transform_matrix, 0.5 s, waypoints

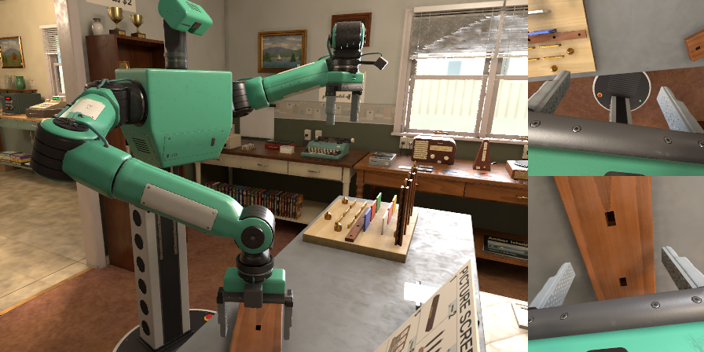R 686 -274 65, 1 0 -100, 77 64 1, 110. L 586 164 432, 0 0 -100, 0 -100 0, 110. Base. Camera 1106 -704 527, -66 71 -25, 73 68 1
right matrix: -0.637 0.771 0.014 0.686 0.771 0.637 -0.005 -0.274 -0.012 0.008 -1.000 0.065; gripper: 0.110
left matrix: 1.000 0.000 -0.002 0.586 0.000 -1.000 0.001 0.164 -0.002 -0.001 -1.000 0.432; gripper: 0.110
base: 0.000 0.000 0.000

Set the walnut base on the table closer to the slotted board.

right matrix: -0.637 0.771 0.021 0.688 0.771 0.637 0.000 -0.272 -0.014 0.016 -1.000 0.018
